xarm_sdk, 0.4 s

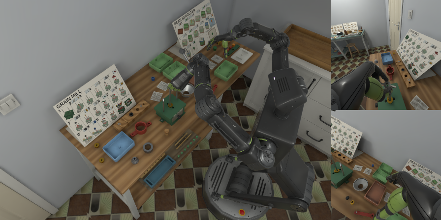R 435 -312 316, 4 25 -97, 98 -18 0, 96, tips 15 -12 123, 21 106 124, 4 106 125, -13 107 122, -28 104 102. L 583 -2 265, 50 -7 -86, -15 -99 0, 9, tips 16 -29 124, 15 -61 126, 7 -45 65, -10 -42 58, -21 -41 53. Base. Camera 189 808 1287, 27 -52 -81, -89 -45 -1
right.set_servo_cartesian([434.9, -312.5, 315.8, -179.8, -14.5, 79.7])
right.set_gripper_position(850)
right.move_thumb(15.0, -12.0, 123.1)
right.move_index(21.1, 105.6, 124.2)
right.move_middle(4.0, 106.3, 125.3)
right.move_ring(-12.5, 106.7, 121.6)
right.move_little(-28.1, 104.4, 102.2)
left.set_servo_cartesian([583.3, -2.3, 265.2, -179.8, -30.2, -8.6])
left.set_gripper_position(77)
left.move_thumb(15.9, -29.2, 124.3)
left.move_index(15.4, -61.3, 125.5)
left.move_middle(6.9, -44.6, 65.3)
left.move_ring(-10.0, -41.8, 57.9)
left.move_little(-21.5, -41.0, 52.9)
base.move(0.0, 0.0, 0.0)

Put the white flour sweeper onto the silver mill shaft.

right.set_servo_cartesian([435.0, -312.5, 315.7, -179.8, -14.5, 79.7])
left.set_servo_cartesian([583.6, -3.0, 256.7, -180.4, -29.7, -10.9])
left.set_gripper_position(0)
left.move_thumb(15.9, -34.6, 123.1)
left.move_index(15.9, -56.3, 124.1)
left.move_middle(6.8, -44.8, 64.6)
left.move_ring(-10.1, -41.8, 57.8)
left.move_little(-21.0, -41.0, 53.1)
base.move(0.2, 0.1, 0.0)
